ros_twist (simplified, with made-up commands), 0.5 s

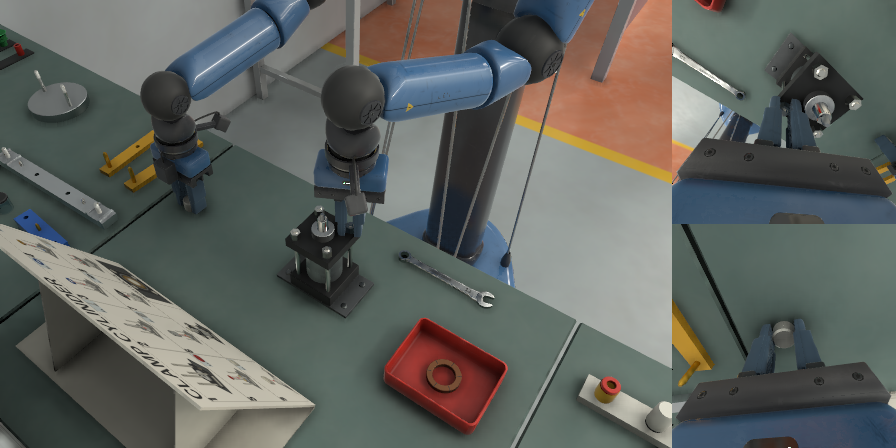R 554 -261 865, 3 0 -100, 0 100 0, 27. L 516 68 980, 0 0 -100, 48 -88 0, 13. Base. Camera 977 389 1599, -54 -41 -74, -59 80 -1

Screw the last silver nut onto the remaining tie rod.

right_twist: {linear: {x: 0.000, y: 0.000, z: 0.000}, angular: {x: 0.00, y: 0.00, z: 0.00}}
right_gripper: {position: 0.000}
left_twist: {linear: {x: 0.000, y: 0.001, z: 0.000}, angular: {x: 0.00, y: -0.02, z: -0.01}}
left_gripper: {position: 0.028}
cmd_vel: {linear: {x: 0.000, y: 0.000}, angular: {z: 0.000}}
